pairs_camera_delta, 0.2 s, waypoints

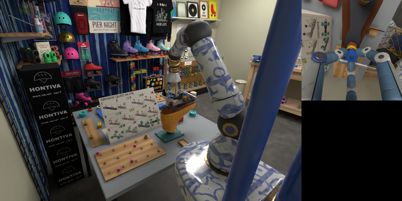R 132 -31 989, -1 92 40, 27 38 -88, 21, tips 0 -18 146, 15 9 147, -18 8 145. Base. Camera 1424, 0 -92 -40

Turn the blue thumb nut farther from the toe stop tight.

position x=+0 y=+1 z=+0 rotation rx=+0.4 ry=-1.2 rz=-0.6 grip=-2 thumb thumb_x=+0 thumb_y=-1 thumb_z=+0
